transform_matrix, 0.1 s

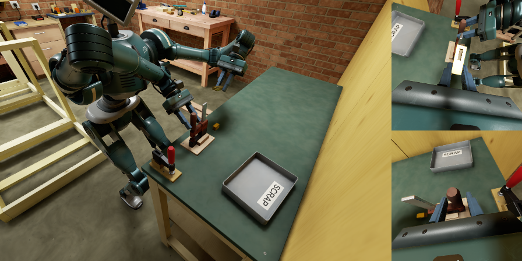R 433 -48 135, 76 -10 -64, -13 -99 0, 44. L 457 129 214, -9 -66 -74, -99 13 0, 22. Base. Camera 704 -517 568, -36 66 -66, 86 51 4
right matrix: 0.639 -0.130 0.758 0.433 -0.086 -0.991 -0.098 -0.048 0.764 -0.002 -0.645 0.135; gripper: 0.044
left matrix: -0.098 -0.991 -0.089 0.457 -0.736 0.132 -0.664 0.129 0.669 0.000 -0.743 0.214; gripper: 0.022
base: 0.000 0.000 0.000

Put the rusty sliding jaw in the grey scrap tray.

right matrix: 0.643 -0.130 0.755 0.433 -0.080 -0.991 -0.103 -0.048 0.762 0.006 -0.648 0.135; gripper: 0.004
left matrix: -0.098 -0.991 -0.089 0.457 -0.736 0.132 -0.664 0.129 0.670 0.000 -0.742 0.214; gripper: 0.000
